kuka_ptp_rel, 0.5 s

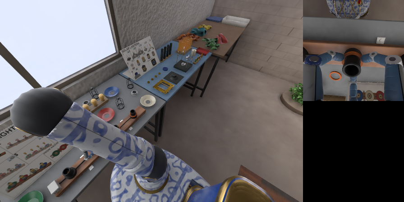R joints -34 33 -19 125 19 26 -62, 408 100 874, -1 -4 -100, 46 89 -4, 45, tips 0 -33 135, 25 14 132, -26 15 133. Torso joints 580. Base. Camera -12 90 1601, 40 -51 -76, -78 -62 0

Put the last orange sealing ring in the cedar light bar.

PTP_REL {A1 -1.92, A2 -5.07, A3 -3.13, A4 -0.72, A5 -3.51, A6 5.76, A7 2.21}
GRIP(61.0)
SET_thumb({thumb_x 0.0, thumb_y -3.7, thumb_z 4.9})
SET_index({index_x 7.9, index_y 5.6, index_z 8.2})
SET_middle({middle_x -6.8, middle_y 4.6, middle_z 8.2})
